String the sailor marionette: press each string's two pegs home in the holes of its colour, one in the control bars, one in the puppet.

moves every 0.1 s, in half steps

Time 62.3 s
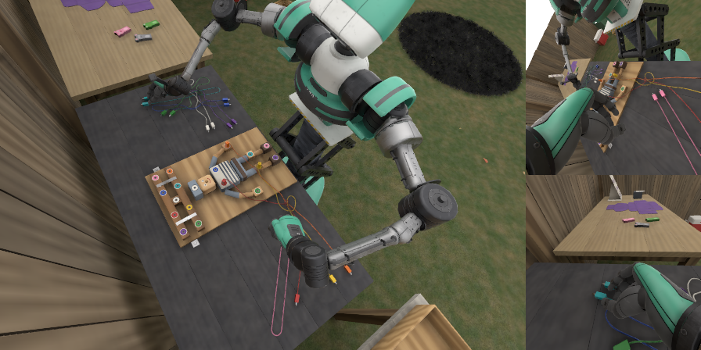C562 R398731457442578478465500594008t522531625i521563625m505545616r491532567l480534561e480651500 L532679294480598499504500400009t521470624i521437625m505456616r491467567l480466560e614635303

R478528493
R486518496
R492510497
hold
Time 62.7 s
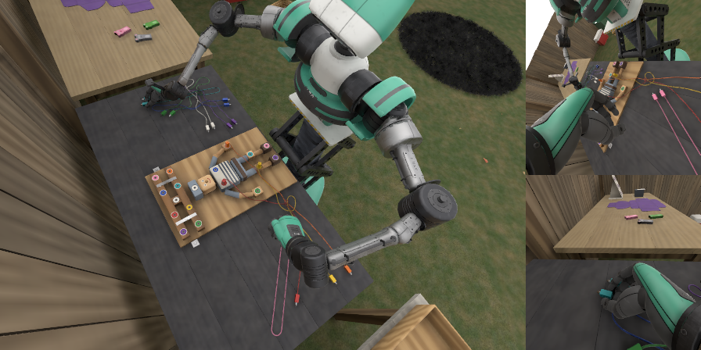C562 R395735456442578478465500594008t522531625i521563625m505544615r491532567l480534561e479654496 L532679294480598499504500400009t521470624i521437625m505456616r491467567l480466560e614635302

Rm500500501
Rm500500502
hold
Rm500501502
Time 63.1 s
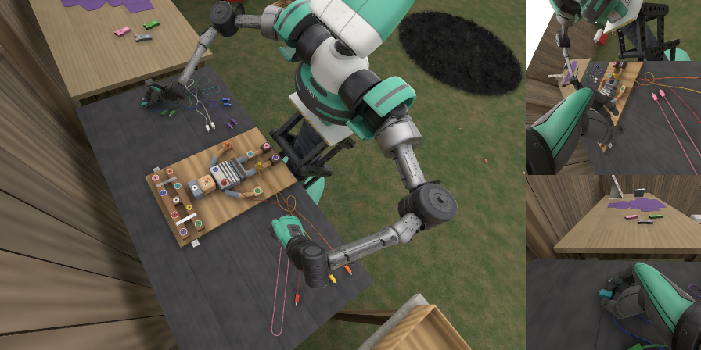C562 R395735456442578478465500594008t522531625i521563625m505543616r491532567l480534561e479654496 L532679294480598499504500400009t521470624i521437625m505456616r491467567l480466560e614635302

Rt499505500i500496500m500502502
Rm499503502
Ri500496500m499504502
R500504500t500502500i500496500m499505502
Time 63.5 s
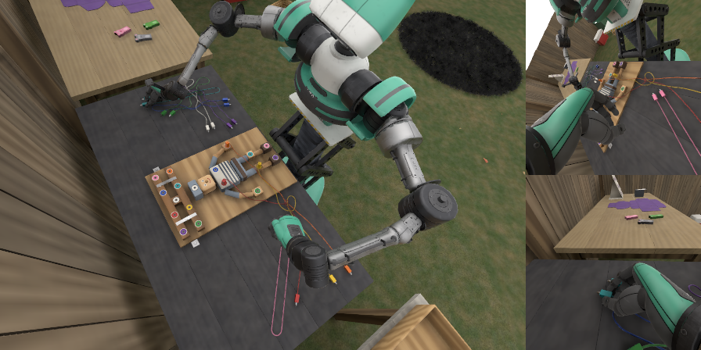C562 R394735456442578478465500594003t521534625i521560626m505544616r491532567l480534561e479654496 L532679294480598499504500400009t521470624i521437625m505456616r491467567l480466560e614635303

Rt501503500
Rt501504499i500496500m500504502
Rt501506498i500496499m500503502
Rt502506498i500494499m500502503
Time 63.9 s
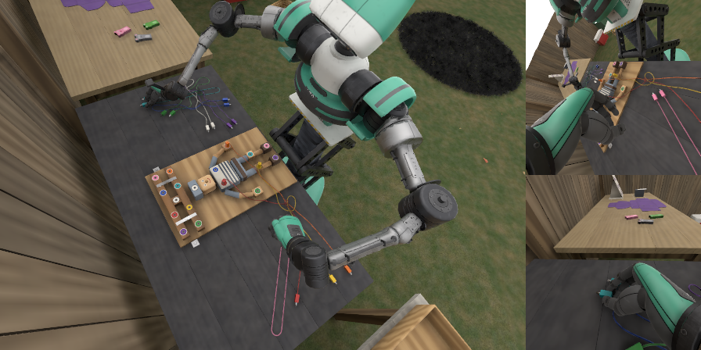C562 R395735456442578478465500594002t521535625i521560626m505545616r491532567l480534561e479654496 L532679294480598499504500400009t521470624i521437625m505456616r491467567l480466560e614635302

Rt502506498i499492498m500501502
Rt502506498m500500502
hold
hold
